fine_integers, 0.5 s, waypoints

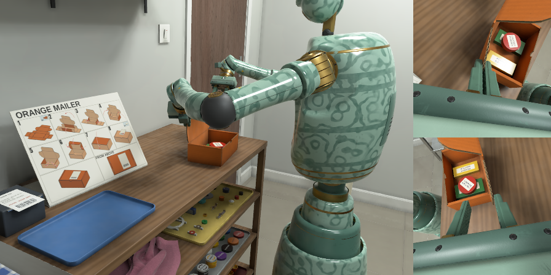R 547 -180 198, -3 73 -68, 100 3 -1, 40. L 523 153 170, 24 -69 -69, -93 -37 4, 2. Base. Camera -104 1320 535, 40 -86 -30, -90 -43 3
54719,-17985,19764,-17088,-17523,-7246,4029,52308,15285,17027,20916,-14025,8716,231,0,0,0

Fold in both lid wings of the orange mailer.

56314,-15562,17913,-16525,-17991,-6964,2963,52328,15279,17030,20921,-13981,8750,307,3,14,-4
